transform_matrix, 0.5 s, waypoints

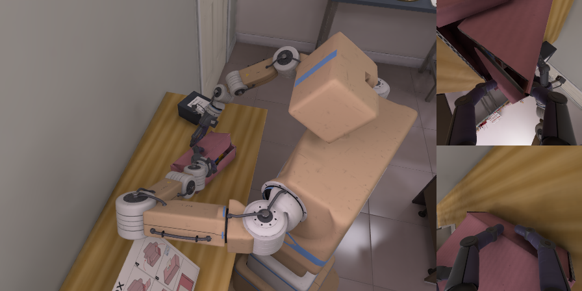R 525 -12 65, 12 63 -77, 20 -77 -60, 18, tips 0 -18 146, 0 17 146. L 413 35 114, 41 -70 -58, 82 1 57, 43, tips 0 30 146, 0 -30 146. Base. Camera -91 583 1067, 41 -50 -77, -77 -64 1
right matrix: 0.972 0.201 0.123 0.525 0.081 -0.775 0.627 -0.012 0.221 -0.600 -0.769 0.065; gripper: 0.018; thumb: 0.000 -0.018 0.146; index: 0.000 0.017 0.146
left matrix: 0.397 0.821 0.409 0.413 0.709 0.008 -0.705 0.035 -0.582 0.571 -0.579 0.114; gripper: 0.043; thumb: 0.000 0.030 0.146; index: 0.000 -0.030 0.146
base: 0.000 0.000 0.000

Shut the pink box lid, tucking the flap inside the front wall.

right matrix: 0.972 0.202 0.122 0.524 0.082 -0.775 0.627 -0.012 0.221 -0.600 -0.769 0.065
left matrix: 0.268 0.920 0.285 0.394 0.742 -0.008 -0.671 0.038 -0.615 0.391 -0.685 0.102; gripper: 0.039; thumb: 0.000 0.029 0.146; index: 0.000 -0.029 0.147
